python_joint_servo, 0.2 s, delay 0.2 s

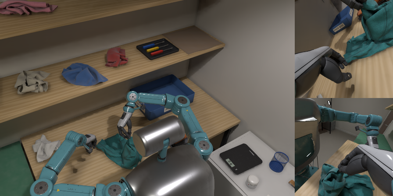R joints 111 21 -84 83 137 -81 -25, 424 -4 181, -47 -7 -88, -13 99 -1, 0, tips 12 42 124, 21 47 124, 3 50 126. L joints 103 61 -82 116 91 -60 4, 508 190 102, 0 0 -100, -62 78 0, 25, tips 15 -27 124, 21 -67 125, 4 -67 126. Torso joints 200. Base. Camera -443 471 1311, 63 -43 -65, -53 -85 4
right.servo_j([1.934, 0.369, -1.473, 1.444, 2.397, -1.412, -0.436])
right.gripper.move(0.000)
right.move_thumb(0.012, 0.042, 0.124)
right.move_index(0.021, 0.047, 0.124)
right.move_middle(0.003, 0.050, 0.126)
left.servo_j([1.802, 1.065, -1.437, 2.016, 1.592, -1.048, 0.062])
left.gripper.move(0.025)
left.move_thumb(0.015, -0.027, 0.124)
left.move_index(0.021, -0.067, 0.125)
left.move_middle(0.004, -0.067, 0.126)
torso.move(0.200)
base.move(0.000, 0.000, 0.000)

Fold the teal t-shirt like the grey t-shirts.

right.servo_j([1.896, 0.286, -1.486, 1.250, 2.347, -1.458, -0.516])
right.move_thumb(0.019, 0.077, 0.105)
right.move_index(0.018, 0.026, 0.113)
right.move_middle(0.005, 0.037, 0.118)
left.gripper.move(0.024)
